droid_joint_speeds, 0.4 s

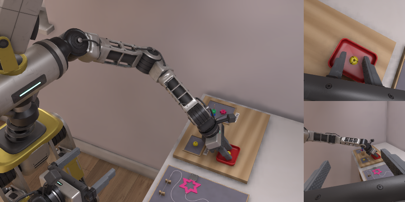R joints 28 26 -10 114 -72 75 -45, 398 -57 358, 0 100 -8, 100 1 5, 110. L joints 40 53 -53 79 34 -57 -122, 560 435 45, 51 27 -81, 47 -88 0, 36. Torso joints 463. Base. Camera 872 -443 1118, -44 59 -68, 80 60 0

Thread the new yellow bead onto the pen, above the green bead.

[0.00, 0.00, 0.00, 0.00, 0.00, 0.00, 0.00, 0.00, -0.02, 0.19, 0.04, 0.34, 0.08, -0.17, 0.06, 0.68, 0.000, 0.000, 0.000, 0.000]
